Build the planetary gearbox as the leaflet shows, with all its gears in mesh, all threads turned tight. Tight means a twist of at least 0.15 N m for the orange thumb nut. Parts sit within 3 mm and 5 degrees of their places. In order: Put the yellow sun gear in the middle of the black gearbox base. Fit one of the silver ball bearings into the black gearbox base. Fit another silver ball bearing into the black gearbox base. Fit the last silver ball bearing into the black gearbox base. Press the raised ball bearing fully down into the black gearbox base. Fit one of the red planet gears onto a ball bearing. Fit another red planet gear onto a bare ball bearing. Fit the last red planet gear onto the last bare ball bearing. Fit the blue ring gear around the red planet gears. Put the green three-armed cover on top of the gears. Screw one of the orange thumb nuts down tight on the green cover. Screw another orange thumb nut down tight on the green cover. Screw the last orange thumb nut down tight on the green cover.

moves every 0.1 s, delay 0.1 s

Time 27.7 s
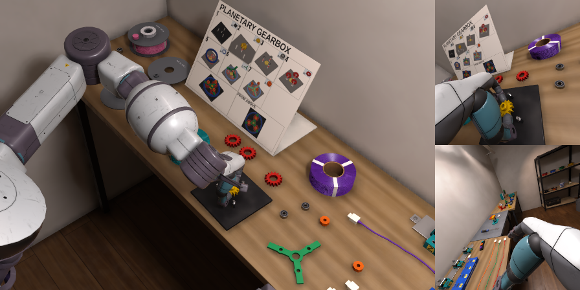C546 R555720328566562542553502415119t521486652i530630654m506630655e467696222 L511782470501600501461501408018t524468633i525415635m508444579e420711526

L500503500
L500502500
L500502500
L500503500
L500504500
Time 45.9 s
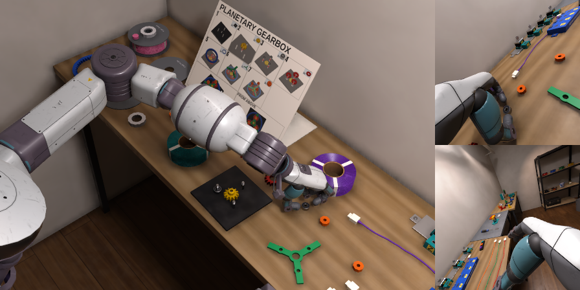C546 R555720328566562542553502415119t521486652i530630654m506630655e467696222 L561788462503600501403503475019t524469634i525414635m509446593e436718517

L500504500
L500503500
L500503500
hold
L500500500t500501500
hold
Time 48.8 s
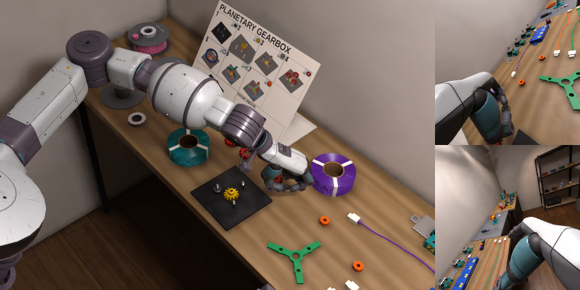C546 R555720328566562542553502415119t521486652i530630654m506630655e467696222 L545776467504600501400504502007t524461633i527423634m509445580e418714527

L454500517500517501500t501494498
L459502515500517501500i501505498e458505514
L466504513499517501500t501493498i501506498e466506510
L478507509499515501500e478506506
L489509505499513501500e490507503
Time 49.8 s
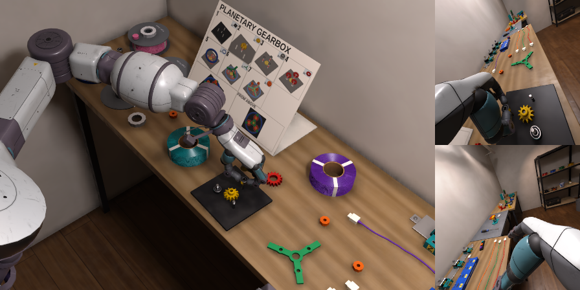C546 R555720328566562542553502415119t521486652i530630654m506630655e467695222 L520779476503600499410503543007t524461633i526423635m509444579e392719537

hold
hold
L500500501499500501500
hold
L500501501
L500502500
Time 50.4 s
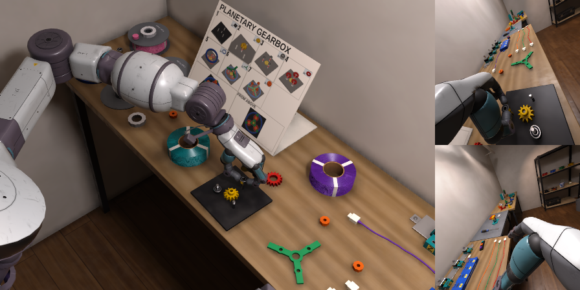C546 R555720328566562542553502415119t521486652i530630654m506630655e467695222 L520779477502600498410503543007t524461633i526423635m509444581e392719537

L500502500
L500502500
L500502500
L500503500
L500503500
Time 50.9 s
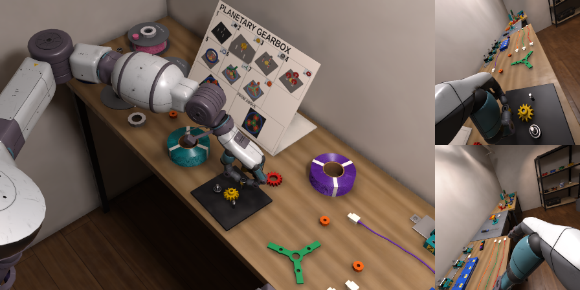C546 R555720328566562542553502415119t521486652i530630654m506630655e467695222 L520780477502600498410503543007t524461633i526423635m509444581e392719537

L500503500
Lm500501501
Lt501496499m500501500
Lt501495499i501504499m500500499
Lt501494498i501505498m500499498
Lt501496499i501504499
L500501500t500499500i500501500m500500501
L500499500t500501500i500499500
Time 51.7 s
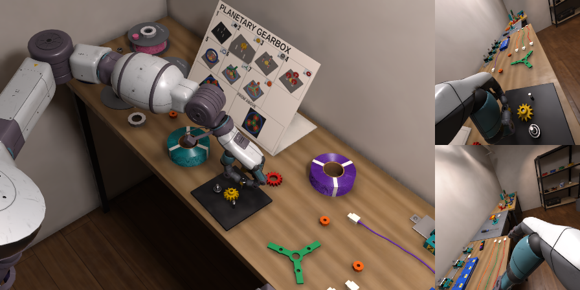C546 R555720328566562542553502415119t521486652i530630654m506630655e467695222 L520780477503600498410503543007t525461633i527424635m509444580e392720537

L500497500t500501500m500501501
L500494500t500501500i500499500
L500492500t500501500i500499500
L500492500t500502500i499498500
L500495500i499498500m500501506
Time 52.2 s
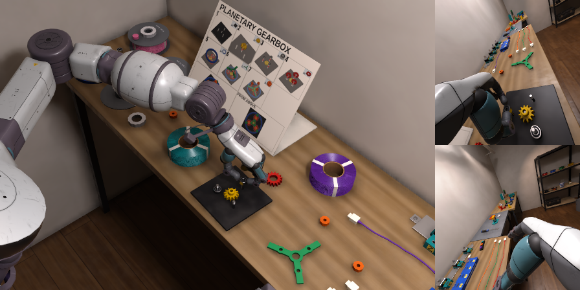C546 R555720328566562542553502415119t521486652i530630654m506630655e467695222 L520778477502600498410503543009t524463633i527422635m509445581e392719537

Lt500501500m500500507
Li500499500m500500508
Lm500500506
Lt500498500i500502500m500500505
Lt500495500i501505500
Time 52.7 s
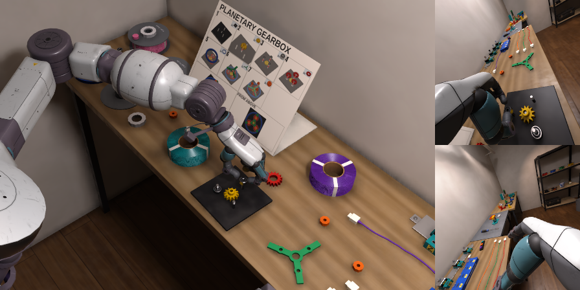C546 R555720328566562542553502415119t521486652i530630654m506630655e467695222 L520777477502600498410503543011t524464633i526420635m509446590e392719537

hold
Li501505500
Lt500498500
L500501500
L500503500t500497500
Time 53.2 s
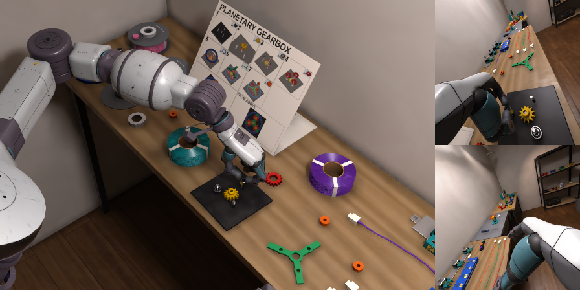C546 R555720328566562542553502415119t521486652i530630654m506630655e467695222 L520777477502600498410503543002t524459633i527426635m509446592e392719537

L500506500t500500499i500502499
L500509500t500501500i500501500
L500513501t500501500
L500517501t500498500i500502500m500500498
L500521502t500495499i500504499m500501496
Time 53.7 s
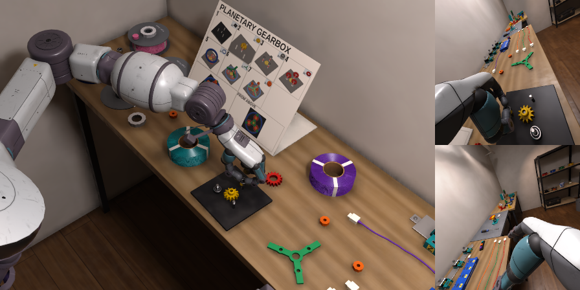C546 R554719328566562542553502415119t521486652i530630654m506630655e467695222 L520779476503600498410503543000t524457631i527428634m509446592e392720537

L500524502e501504500
L500526502t501500502i500500502m500500496
L499527503t501501503m500500496
L499526503i500499503m500500496
hold
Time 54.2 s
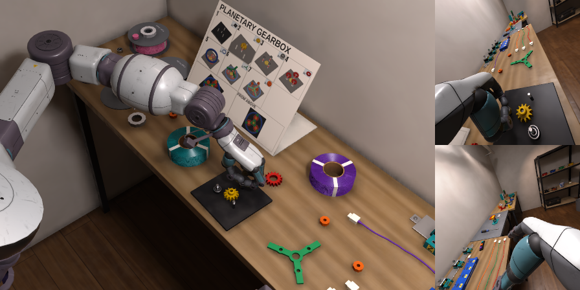C546 R554719328566562542553502415119t521486652i530630654m506630655e467695222 L520782476504600498410504543000t524452627i528431631m509446586e392720537

Lt501501504i500501502m500500496
hold
Li500502502m500500497
L499520503500500501500t501502504i499500503m500500501
L499515503t500506506i498496504m500500507
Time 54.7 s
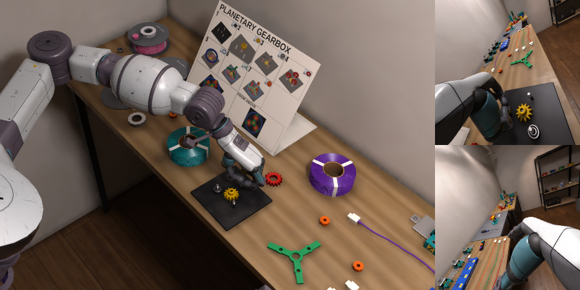C546 R554719328566562542553502415119t521486652i530630654m506630655e467695222 L520782476504600498410505543000t524451627i528430630m509446582e392721537

L499510502t500512506i497490504m500500511
L500505502500500501500t501514507i498488505m500499508
L500500502t501516507i498487505m500500503
L500494502t501512506i499493503m500499502
L499483501500499500500t500514505i499497500e498492500
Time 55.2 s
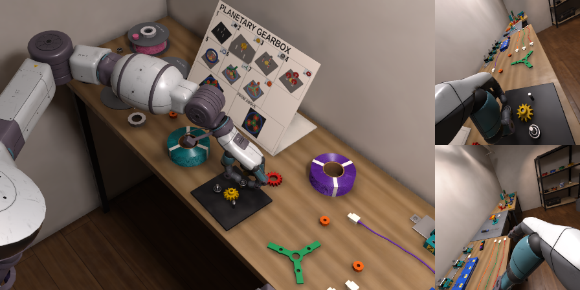C546 R555720328566562542553502415119t521486652i530630654m506630655e467696222 L520781476503600498410504543010t525462632i526418636m509446591e392721537

L498471503500497499500t499508501i499497500e495486500
L490467514500491500500t499502499
L481470528500485500500
L473481540501482497500t500497499
L469491546503481493500i500500499
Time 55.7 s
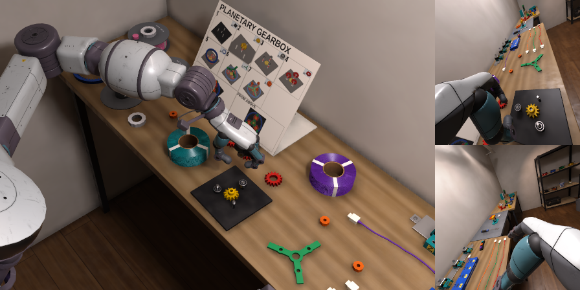C546 R555720328566562542553502415119t521486652i530630654m506630655e467695222 L515767484504600499404505528020t524470634i525415636m509445593e385716538

L466498547505481489500e438509504
L466500546507481487500e436511500
L466501546508481485500e437513497
L467503546509482484500
L467502546509482483500
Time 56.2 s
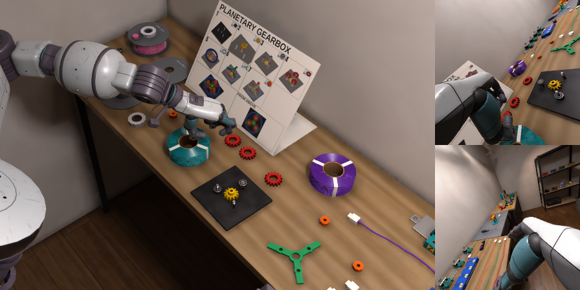C546 R555720328566562542553502415119t521486652i530630654m506630655e467696222 L498766509525596514403525496019t524469634i525415635m509445593e353721538

L466503546509482483500
L466502546509482484500
L467502546509482485500
L469502546509482486500
L469503547507482487500
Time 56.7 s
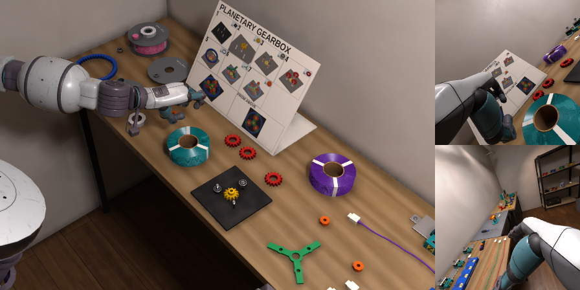C546 R555719328566562542553502415119t521486652i530630654m506630655e467696222 L481766534542582539420554474019t524469634i525415635m509445593e326727532

L469502547504482490500e475505489
Re501502501 L470502548500483493500e479505491
L471500548496483496500e484503491
L471499549493483498500e487501493
L470499549490483501500e491501495
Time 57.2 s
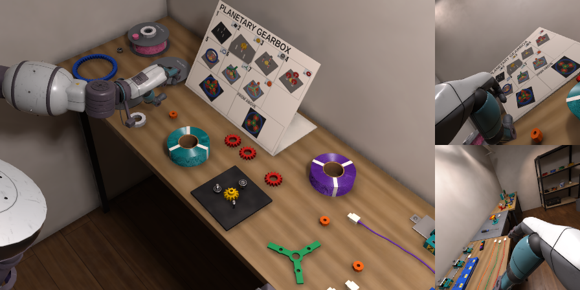C546 R555719328566562542553502415119t521486652i530630654m506630655e467696222 L465766559539576552440564452019t524469634i525415635m509445593e313729526

L471499549486483503500e496501498
L471498550484482504500
L471499551482482505500
L471499551481482505500
L471498551481482506500
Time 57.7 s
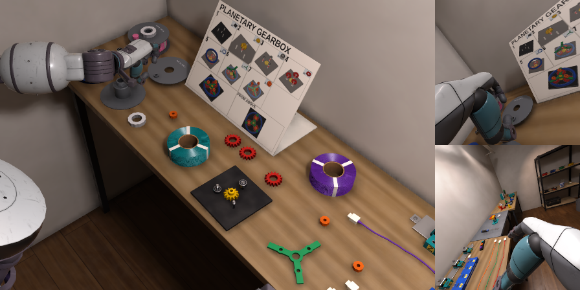C546 R555720328566562542553502415119t521486652i530630654m506630655e467696222 L449766585520590538457543421019t524469634i525415635m509445593e310729525

L471498550482482506500
L472498550482482505500
L471499551484481505500
L471500551486481505500
L471502550490481504500
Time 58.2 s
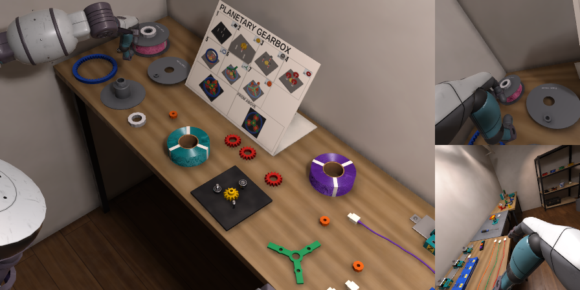C546 R555720328566562542553502415119t521486652i530630654m506630655e467696222 L432766610504599511485511402019t524469634i525415635m509445593e318727529

L472504548494481502500
L475510541497481501500
L480516531500481501500
L489518519501483501500
L496516509501485501500
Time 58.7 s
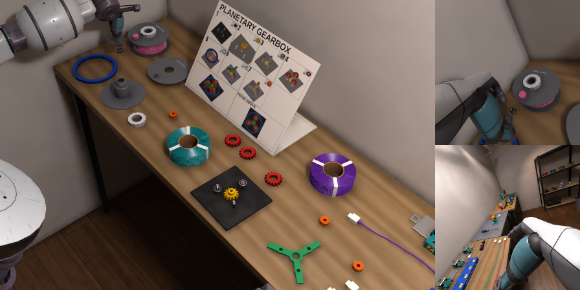C546 R555720328566562542553502415119t521486652i530630654m506630655e467696222 L419771630501600502518501402019t524469634i525415635m509445593e329726533

L500511502501491501500
hold
L500501500
hold
hold
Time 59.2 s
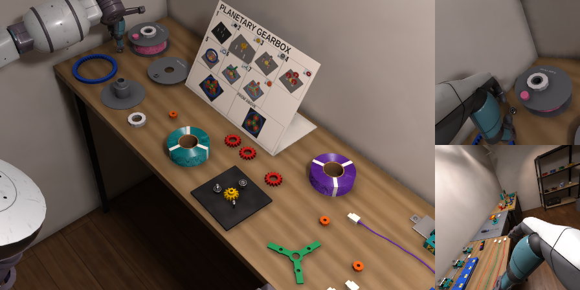C546 R555720328566562542553502415119t521486652i530630654m506630655e467696222 L418774631500600502529502404019t524469634i525415635m509445593e332726534

hold
L497504507
L494508513
L494517513500500501500
L497524507
L499522503
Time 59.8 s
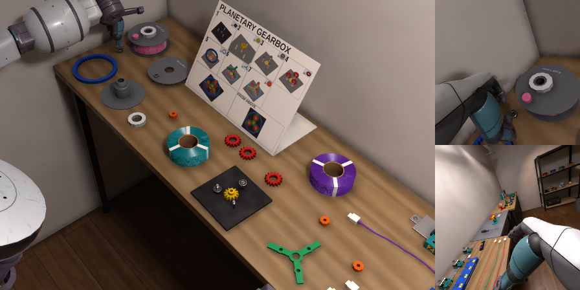C546 R555720328566562542553502415119t521486652i530630654m506630655e467696222 L416778635499600502529502404019t524469634i525415635m509445593e334726535

L499515501
L500507500
hold
L500501500
hold
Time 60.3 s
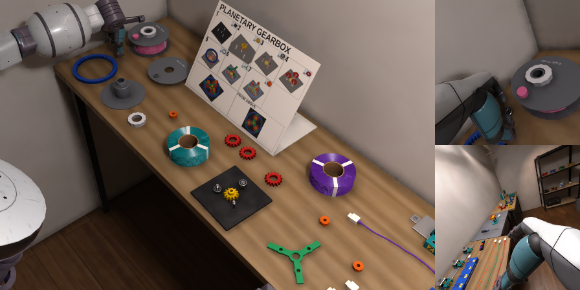C546 R555720328566562542553502415119t521486652i530630654m506630655e467696222 L416785636499600502528503404019t524469634i525415635m509445593e334727535

hold
hold
L500501500
L500502499
L500504499
L500505500
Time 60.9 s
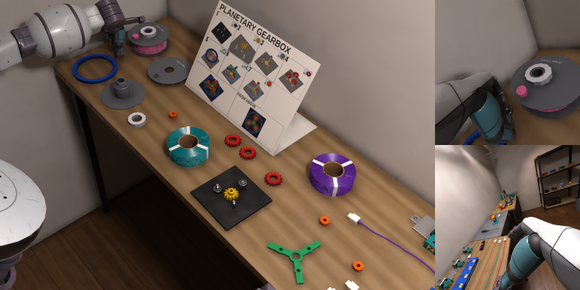C546 R555720328566562542553502415119t521486652i530630654m506630655e467696222 L416786636499600502528503404019t524469634i525415635m509445593e334727535

L500506500
L500506500
L500505500
L500504500
L500503500
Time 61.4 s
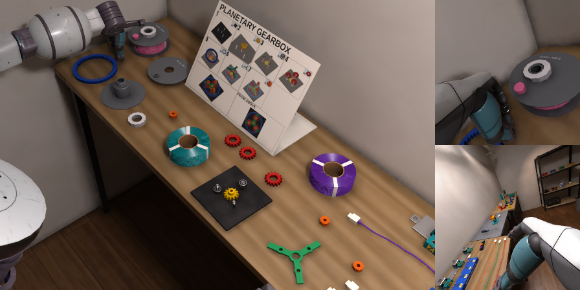C546 R555720328566562542553502415119t521486652i530630654m506630655e467696222 L416789636499600502528503404019t524469634i525415635m509445593e334727535

L500503500
L500504500
L500501500t500501500
Li500499501
hold
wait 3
